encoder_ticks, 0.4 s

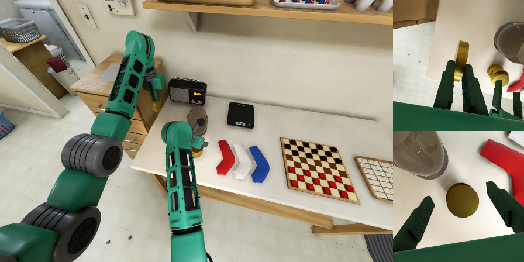R joints -51 43 24 30 134 86 17, 537 299 127, 53 11 -84, 20 -98 0, 92. L joints 31 30 63 21 118 150 -61, 515 546 244, 0 0 -100, 53 -85 0, 14. Torso joints 422. Base. Camera 255 50 697, 45 40 -80, 67 -74 0
1466,2540,2323,2391,3570,3029,2236,92,2400,2388,2762,2288,3392,3754,1359,14,422,0,0,2048

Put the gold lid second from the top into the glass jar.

1466,2551,2266,2375,3589,2957,2287,92,2400,2388,2762,2288,3392,3754,1359,0,422,0,0,2048
